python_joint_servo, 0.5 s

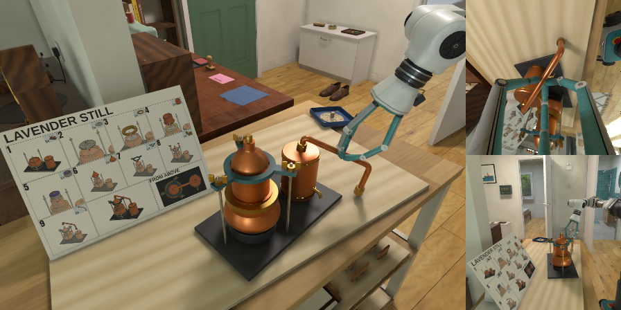R joints 137 89 -125 137 -91 67 99, 409 -227 910, 35 27 -90, -64 77 -2, 8, tips 0 -14 199, 5 7 197, -5 7 197. Torso joints 264. Base. Camera 145 322 1329, 63 -51 -58, -66 -75 -7
arm.servo_j([2.385, 1.547, -2.185, 2.387, -1.588, 1.172, 1.720])
arm.gripper.move(0.008)
arm.move_thumb(0.000, -0.014, 0.199)
arm.move_index(0.005, 0.007, 0.197)
arm.move_middle(-0.005, 0.007, 0.197)
torso.move(0.264)
base.move(0.000, 0.000, 0.000)

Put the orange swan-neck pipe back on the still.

arm.servo_j([2.445, 1.417, -2.073, 2.277, -1.367, 1.329, 1.667])
arm.gripper.move(0.000)
arm.move_thumb(0.000, 0.004, 0.193)
arm.move_index(-0.007, -0.005, 0.191)
arm.move_middle(0.007, -0.005, 0.191)
